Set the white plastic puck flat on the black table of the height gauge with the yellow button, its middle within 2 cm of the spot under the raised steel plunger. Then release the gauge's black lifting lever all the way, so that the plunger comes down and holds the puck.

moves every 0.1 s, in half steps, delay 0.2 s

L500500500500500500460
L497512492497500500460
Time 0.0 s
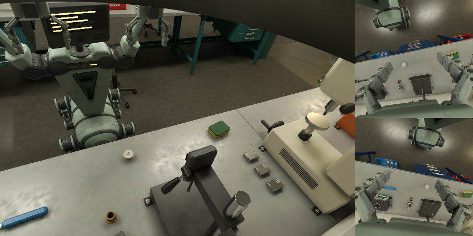C545 R409591402500600500590500543116e339570428 L487591430500600500590500543116e483570505

L494530482492502496460e524510509
L492552466485504494500e547522512
L487572452480504493500e562534509
L485582446475504494460e570542503
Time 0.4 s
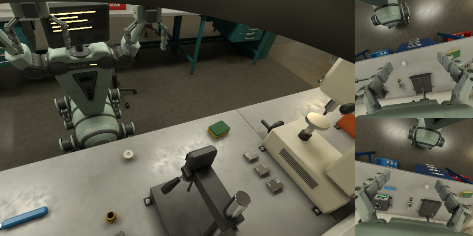C545 R409591402500600500590500543116e339570428 L486596427502600496591500542115e485571505

L484584445474506492469e572548496
L484582445474506492500e569552485
L482584443474506492500e566556478
L482584443474506492500e560558473
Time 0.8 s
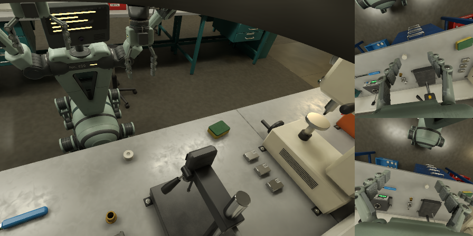C545 R409591402500600500590500543116e338570428 L483614415509597478592500539075e500580506

L482584443474504492500e545548474
L484584445474504492500e527532480
L482584446474506492500e517520482
L484584445474506492500e509514478
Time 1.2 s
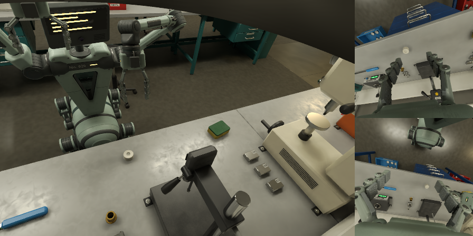C545 R409591402500600500590500543116e339570428 L479633402515590460593501536070e511591500

L484584445476506491500
L482582446476506491500
L484578449477504492500
L487564460481504494500
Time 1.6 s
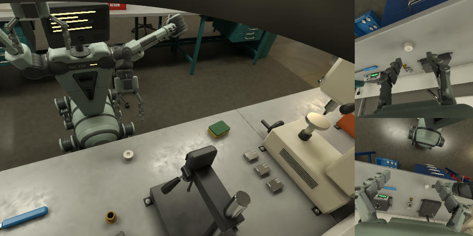C545 R409591402500600500590500543116e339570428 L475651390519580443595500532070e514594494

L491546472486504495500e496506471
L494526485492502499500
L498510494497502500500
hold
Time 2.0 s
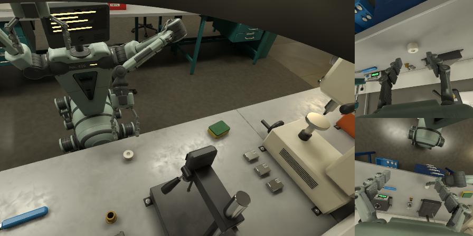C545 R409591402500600500590500543116e339570428 L473664382521571433596500529070e513596486

L502500499500500500500
L500500500
hold
L504510492
L508524477
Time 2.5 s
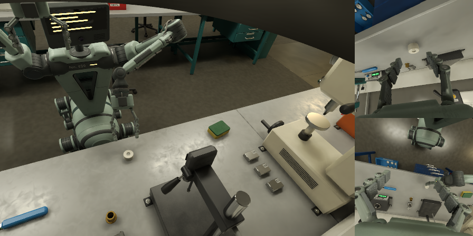C545 R409591402500600500590500543116e339570428 L472664382520571432596500529070e513596485

L511538464
L513546458
L513544460
L512534469
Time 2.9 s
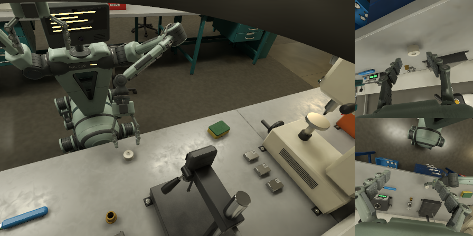C545 R409591402500600500590500543116e339570428 L475672374520571432596500529070e513600478

L506518481
L502508493
hold
hold
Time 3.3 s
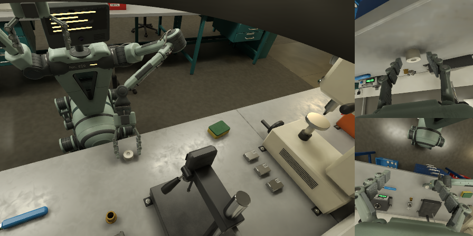C545 R409591402500600500590500543116e339570428 L476677370520571432596500529070e513603474

L500500500500498500460
L500498500500498500460
L500498500500500500460
L500500500
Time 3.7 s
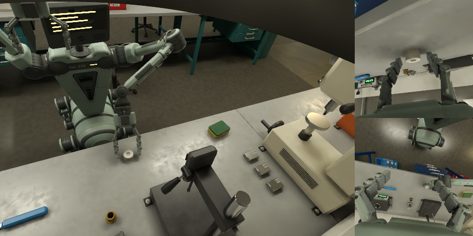C545 R409591402500600500590500543116e339570428 L476677370521571432596500530070e513603473

hold
L500500500500500500461
hold
hold
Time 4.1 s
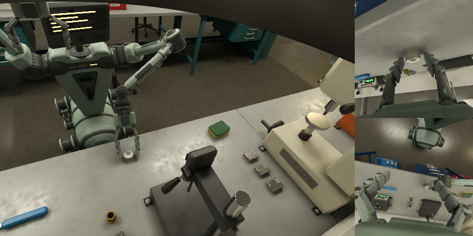C545 R409591402500600500590500543116e339570428 L476677370521571432596500529049e513603474

hold
hold
hold
L505486496e495490506
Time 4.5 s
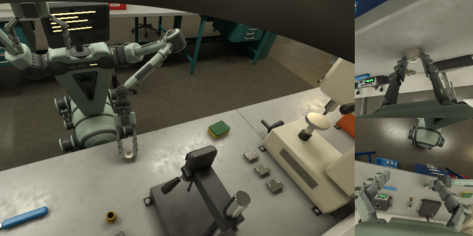C545 R409591402500600500590500543116e339570428 L476677370521571432596500529038e513603474

L511464492e495482514
L527442482
L546428471500498500500
L562434459500496500500
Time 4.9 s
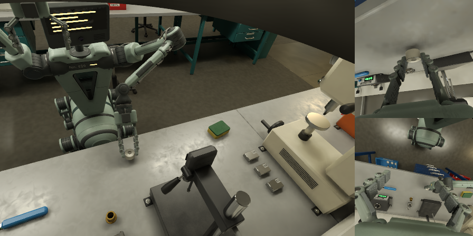C545 R409591402500600500590500543116e338570428 L479669368521571432596500529038e512600476

L576450451499494498500
L584472445499492498500
L588490441497492500500e500518477
L588500441497492500500e498522471
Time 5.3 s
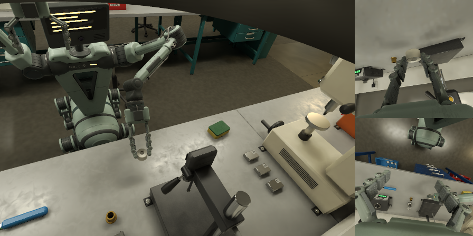C545 R409591402500600500590500543116e338570428 L493659359523571434595500532038e513601477

L590506443499492498500e498528464
L587508442499492498500e497530460
L584506445497492500500e494530459
L568506454497494500500
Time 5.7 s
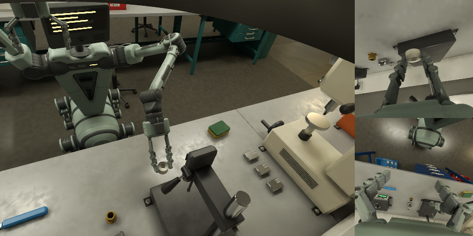C545 R409591402500600500590500543116e339570428 L513659346527571435593500538038e513606470

L549504468499496498500
L526502481
L508500494499498498500
L500500500
